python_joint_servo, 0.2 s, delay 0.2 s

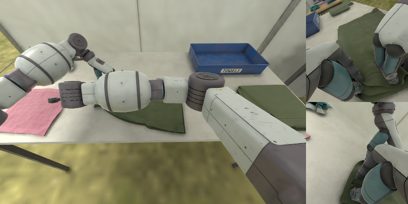R joints 99 0 -90 98 23 -97 93, 649 287 24, 15 0 -99, 99 1 15, 2, tips 22 43 153, 24 77 155, 9 54 91. L joints 91 44 -60 74 107 -88 -67, 751 259 24, -19 -1 -98, 7 100 -2, 0, tips 23 -53 151, 29 -71 154, 6 -68 153. Torso joints 392. Base. Head 0 52. Camera 224 0 536, 62 0 -78, 0 -100 0
right.servo_j([1.728, 0.006, -1.572, 1.711, 0.405, -1.685, 1.617])
right.gripper.move(0.002)
right.move_thumb(0.022, 0.043, 0.153)
right.move_index(0.024, 0.077, 0.155)
right.move_middle(0.009, 0.054, 0.091)
left.servo_j([1.593, 0.776, -1.053, 1.297, 1.876, -1.531, -1.165])
left.gripper.move(0.000)
left.move_thumb(0.023, -0.053, 0.151)
left.move_index(0.029, -0.071, 0.154)
left.move_middle(0.006, -0.068, 0.153)
torso.move(0.392)
base.move(0.000, 0.000, 0.000)
head.move(-0.001, 0.901)

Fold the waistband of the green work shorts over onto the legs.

right.servo_j([1.723, 0.004, -1.565, 1.708, 0.422, -1.689, 1.611])
right.gripper.move(0.021)
right.move_thumb(0.021, 0.027, 0.154)
right.move_index(0.022, 0.085, 0.155)
right.move_middle(0.009, 0.054, 0.093)
left.servo_j([1.592, 0.774, -1.056, 1.290, 1.873, -1.532, -1.167])
left.move_thumb(0.024, -0.070, 0.144)
left.move_index(0.029, -0.057, 0.148)
left.move_middle(0.006, -0.064, 0.151)
head.move(-0.003, 0.901)
